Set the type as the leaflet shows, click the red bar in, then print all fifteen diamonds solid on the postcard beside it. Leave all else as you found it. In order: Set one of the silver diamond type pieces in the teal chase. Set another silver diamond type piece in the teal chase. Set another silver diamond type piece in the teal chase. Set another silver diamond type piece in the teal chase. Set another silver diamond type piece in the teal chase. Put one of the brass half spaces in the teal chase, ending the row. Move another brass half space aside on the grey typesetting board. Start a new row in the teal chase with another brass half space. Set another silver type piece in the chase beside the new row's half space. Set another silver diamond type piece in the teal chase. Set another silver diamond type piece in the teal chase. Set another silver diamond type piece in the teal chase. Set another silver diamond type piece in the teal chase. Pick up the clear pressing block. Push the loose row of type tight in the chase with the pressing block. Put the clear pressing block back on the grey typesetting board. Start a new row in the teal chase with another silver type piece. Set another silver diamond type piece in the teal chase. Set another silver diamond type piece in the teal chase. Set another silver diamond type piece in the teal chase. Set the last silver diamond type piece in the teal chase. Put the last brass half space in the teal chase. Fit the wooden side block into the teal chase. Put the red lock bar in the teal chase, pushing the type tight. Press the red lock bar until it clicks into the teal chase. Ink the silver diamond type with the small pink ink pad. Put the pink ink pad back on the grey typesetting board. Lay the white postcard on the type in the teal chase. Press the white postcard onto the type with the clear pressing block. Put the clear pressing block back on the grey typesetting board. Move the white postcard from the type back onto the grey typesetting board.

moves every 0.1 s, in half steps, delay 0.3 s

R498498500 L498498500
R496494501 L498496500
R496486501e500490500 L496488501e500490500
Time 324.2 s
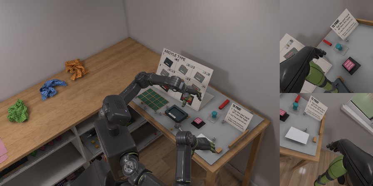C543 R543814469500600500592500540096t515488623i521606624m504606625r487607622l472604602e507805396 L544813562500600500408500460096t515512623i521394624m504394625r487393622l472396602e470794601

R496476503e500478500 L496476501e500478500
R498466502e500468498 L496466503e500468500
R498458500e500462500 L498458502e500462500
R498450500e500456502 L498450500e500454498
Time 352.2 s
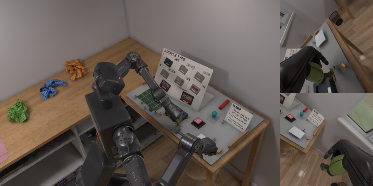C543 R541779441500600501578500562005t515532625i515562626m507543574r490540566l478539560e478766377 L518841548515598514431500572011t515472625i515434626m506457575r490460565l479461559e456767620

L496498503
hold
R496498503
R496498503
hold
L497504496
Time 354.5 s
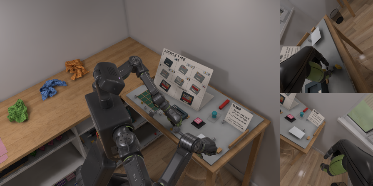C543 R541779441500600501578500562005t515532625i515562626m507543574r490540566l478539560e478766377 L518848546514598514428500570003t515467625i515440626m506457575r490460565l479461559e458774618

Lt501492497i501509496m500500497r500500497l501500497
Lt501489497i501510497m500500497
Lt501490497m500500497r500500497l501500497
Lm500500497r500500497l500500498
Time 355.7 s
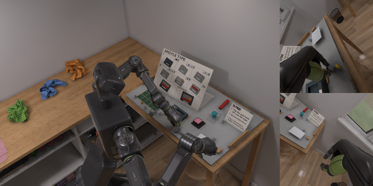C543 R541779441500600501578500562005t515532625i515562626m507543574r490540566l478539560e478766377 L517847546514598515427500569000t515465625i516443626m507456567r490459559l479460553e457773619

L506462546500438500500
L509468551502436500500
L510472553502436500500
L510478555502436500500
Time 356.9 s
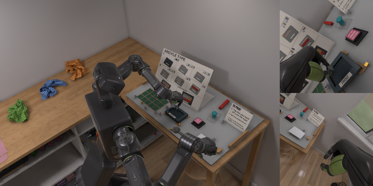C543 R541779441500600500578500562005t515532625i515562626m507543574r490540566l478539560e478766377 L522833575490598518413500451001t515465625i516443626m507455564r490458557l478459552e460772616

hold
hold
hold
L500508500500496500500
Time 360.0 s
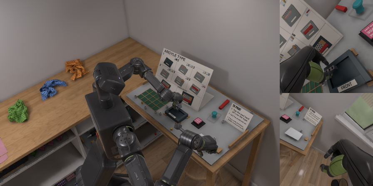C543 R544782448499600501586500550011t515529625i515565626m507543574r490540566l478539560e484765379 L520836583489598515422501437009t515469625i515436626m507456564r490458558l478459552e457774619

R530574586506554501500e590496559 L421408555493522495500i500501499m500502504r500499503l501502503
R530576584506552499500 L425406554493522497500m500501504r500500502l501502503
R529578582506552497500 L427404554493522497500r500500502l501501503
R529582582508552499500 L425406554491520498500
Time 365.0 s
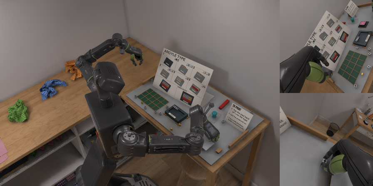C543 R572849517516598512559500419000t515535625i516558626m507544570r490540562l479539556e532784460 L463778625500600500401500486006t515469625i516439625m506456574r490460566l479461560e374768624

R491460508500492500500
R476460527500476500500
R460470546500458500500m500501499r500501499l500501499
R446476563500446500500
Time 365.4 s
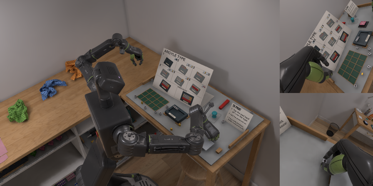C543 R572847517516598512560500420000t515535624i516558626m507544567r490540559l479540554e532783460 L463778625500600500401500486006t515469625i516439625m506456574r490460566l479461560e374768624

R440478570502440500500
R437480577502436500500
R435482577500436500500
R435482579500436500500
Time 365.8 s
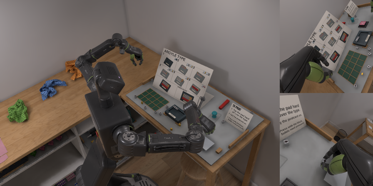C543 R562840529512598516583500444001t515535624i516558626m507545565r490542558l478541552e533778461 L463778625500600500401500486006t515469625i516439625m506456574r490460566l479461560e374768624

R433484579500436500500
R433486579502438500500
R433490579502438502500
R438494574500438502500
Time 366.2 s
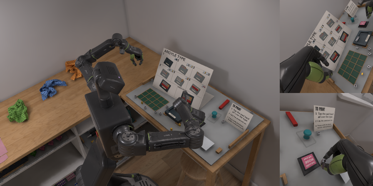C543 R550837544504598519598500482001t515535624i516558626m507545565r490542558l478541552e533776464 L463778625500600500401500486006t515469625i516439625m506456574r490460566l479461560e374768624

R442496572500440500500
R448498562502448500500
R456502551502456500500
R468504538502466502500
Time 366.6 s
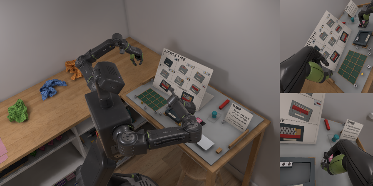C543 R534835563493598518594500534001t515535624i516558626m507545565r490542558l478541552e531774473 L463778625500600500401500486006t515469625i516439625m506456574r490460566l479461560e374768624

R476506527502478502500
R486504513500488500500
R494500503500496500500
hold
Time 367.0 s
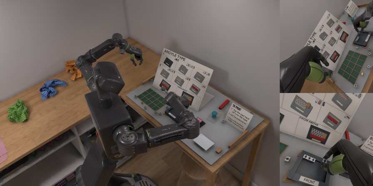C543 R526836573488598516581500559001t515535624i516558626m507545565r490542558l478541552e530774477 L463778625500600500401500486006t515469625i516439625m506456574r490460566l479461560e374768624

hold
R499510494502504500500
R499520494500506500500
R499526496
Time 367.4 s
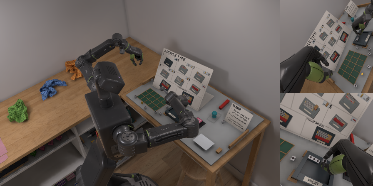C543 R524836575487598515578500563001t515535624i516558626m507545565r490542558l478541552e530774479 L463778625500600500401500486006t515469625i516439625m506456574r490460566l479461560e375768624

R502526498500502500500t502508498
R502520500
R502510502
R501504504
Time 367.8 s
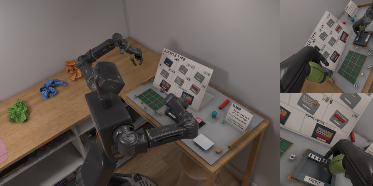C543 R524842575488598516579500561001t515535624i516558626m507545565r490542558l478541552e529778479 L463778625500600500401500486006t515469625i516439625m506456574r490460566l479461560e374768624

R497500505
R496498503
Rt501507498i501493498
R500500498t500502499i500498499
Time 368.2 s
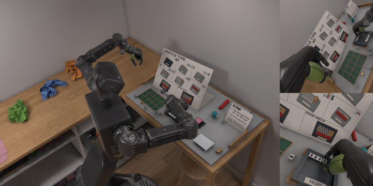C543 R524844576488598516580500561001t516535625i516557626m507545565r490542558l478541552e529779480 L463778625500600500401500486006t515469625i516439625m506456574r490460566l479461560e374768624

Rt500499500i500501500
Rt500497500i499504500
Rt500497500i499505500
hold
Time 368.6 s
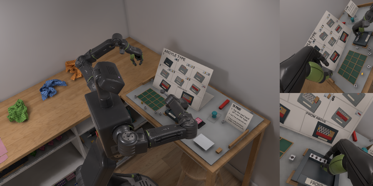C543 R524844576488598516580500561003t515533625i516557626m507545565r490542558l478541552e528779481 L463778625500600500401500486006t515469625i516439625m506456574r490460566l479461560e374768624

hold
Ri499504501
hold
Ri499504501
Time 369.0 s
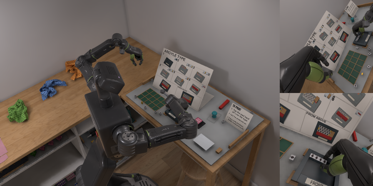C543 R524844576488598516580500561008t515530625i515561626m507545565r490542558l478541552e528779481 L463778625500600500401500486006t515469625i516439625m506456574r490460566l479461560e375768624

hold
Ri499504501
hold
R499496496 L501498496500498500500t500501499i499498500
R500480490i499504500 L508502488500490500500
R502464479 L519508480500478500500t500501500i500498500
R507456448500500498500t500501500i500499499m500499503r500500502l500499502 L528520473500464500500
R509456415497500496500i500498500m500499505r500500504l501498503 L533532468500452500500
R513452394495500497500i500497500m500501504r500499503l501498503 L536544463500444500500
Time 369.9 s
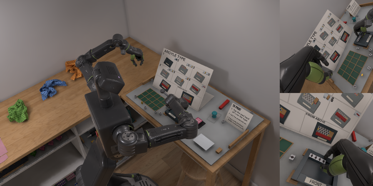C543 R525840574488598516580500560010t515530625i515565626m507545565r490542558l478541552e530777478 L465780624500600499403500478007t515469624i515437625m506456574r490460566l479461560e376768625

R514446386495498497500t500501500m499501504l501498503 L538554463500440500500
R513442384495498497500m499501503r500500502l500499503 L540562462500438500500
R512438386495500497500r500500502l500500502 L540566464500436500500
R514436388494500499500m500500502l500500502 L541568466502436500500e618484523
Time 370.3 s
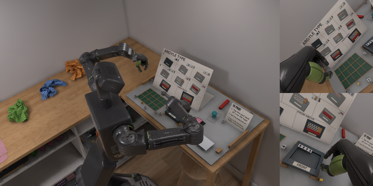C543 R527830554490599514580499561007t515531625i515562626m507545570r490541561l479539556e534769459 L473789617500600499419500442008t515470625i516437625m506456574r490460566l479461560e385764628

R514436388494498499500r500500502 L540568464502436500500e631486515
R512436386495498497500 L538568465500436500500
R511434384495498497500m500499501r500500502l500501501 L538570463500436500500e637506491
R512434386496500499500 L538570465500438500500e630494478
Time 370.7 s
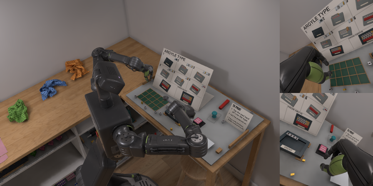C543 R530819533492599511580500560007t515532625i515562626m506545572r490541563l479538558e533762442 L481802611500600500448500414008t515470625i516437625m506456574r490460566l479461560e402762633

R512434386494500499500m500499501 L540570464500436500500e624484469
R512436386493498497500r500499501 L539566467500436500500e616486458
R512436386495498497500 L539564467500438500500e607486452
R511438384496500499500 L537562467500438500500e600488445
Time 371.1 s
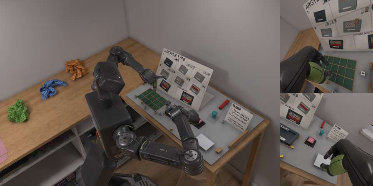C543 R533804506494600508579500561006t515532625i515562626m506544574r490541565l479539559e521755410 L491820602500600500499500400008t515470625i516437625m506456574r490460566l479461560e437760629

R511438384496500499500 L535556469500440500500e587494443
R511440384494498499500 L530546474500448500500e570500449
R511444382494498499500 L527536479500456498500e553508458
R509448384495498497500 L521524482500466498500
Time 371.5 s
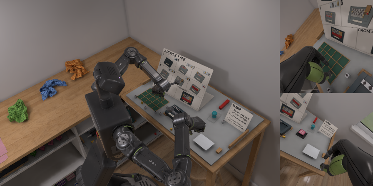C543 R536791482497600506579499561006t515532625i515562626m506544574r490540566l479539559e503758390 L499834595499600500543501410008t515470625i516437625m506456574r490460566l479461560e459758618

R508456387495500497500 L518518485500476500500
R508468397495500497500 L509508492500488500500
R508478411496500499500
R506488432496500499500
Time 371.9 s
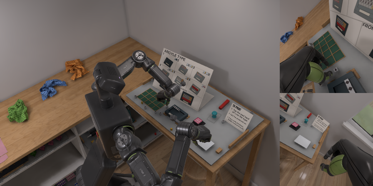C543 R538782460499600503579499562006t515532625i515562626m506544574r490540566l479539559e491763382 L504840591500600501564501423008t515470625i516437625m506456574r490460566l479461560e466759611

R503496451
R501498473
L498500500
hold
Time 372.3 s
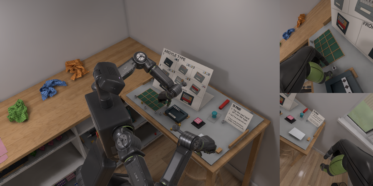C543 R541779442500600501579499561006t515532625i515562626m506544574r490540566l479539559e480769378 L505841590500600501566501425008t515470625i516437625m506456574r490460566l479461560e468761610

hold
hold
hold
R494496503 L496498503
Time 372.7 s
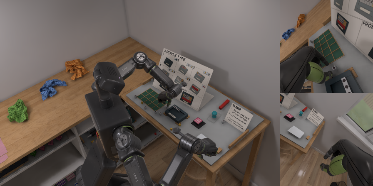C543 R541779440500600500579500561006t515532625i515562626m506544574r490540566l479539559e479770378 L505841590500600501566501425008t515470625i516437625m506456574r490460566l479461560e468761610

hold
R494496503 L496498503
hold
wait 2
L501508508500498500500
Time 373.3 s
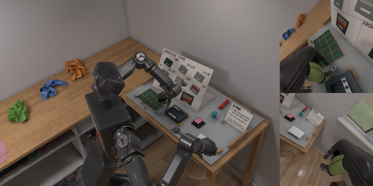C543 R540778441500600500579500561006t515532625i515562626m506544574r490540566l479539559e479769378 L505841590500600501566501425008t515470625i516437625m506456574r490460566l479461560e468761610

L507518515
L504524511
L501522504500498498500
L498518500
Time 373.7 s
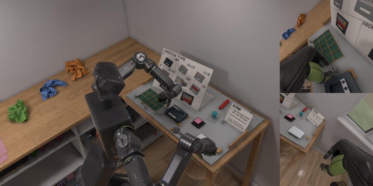C543 R540778441500600500579500561006t515532625i515562626m506544574r490540566l479539559e479769378 L506842591500600501567501426008t515470625i516437625m506456574r490460566l479461560e468761610

L498514500
L498508500
L496504501
L496502503
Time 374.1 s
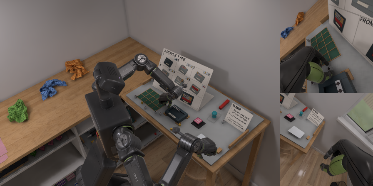C543 R540778441500600500579500561006t515532625i515562626m506544574r490540566l479539559e479770378 L506847592500600501567500426008t515470625i516437625m506456574r490460566l479461560e469765609

hold
hold
Lt500494500i500504501
hold
